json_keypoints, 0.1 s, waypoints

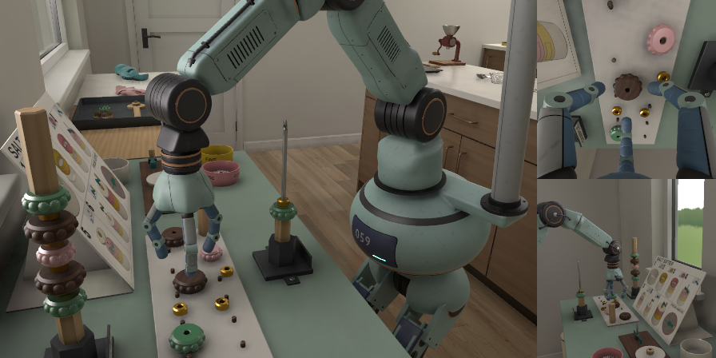R 534 67 70, 1 0 -100, -71 71 0, 68, tips 0 -42 147, 37 21 147, -36 21 146. Camera 765 679 460, -49 -79 -37, -85 53 1
{"arm": {"points": [533.7, 66.1, 189.7, 565.6, 35.3, 69.7, 503.1, 97.8, 69.6], "thumb": [0.0, -42.4, 146.6], "index": [36.7, 21.0, 146.8], "middle": [-36.3, 20.9, 146.5]}}

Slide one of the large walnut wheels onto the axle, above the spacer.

{"arm": {"points": [533.7, 66.1, 185.7, 565.6, 35.2, 65.7, 503.1, 97.9, 65.6], "thumb": [0.0, -42.0, 146.4], "index": [36.6, 21.6, 146.7], "middle": [-35.6, 20.4, 146.4]}}
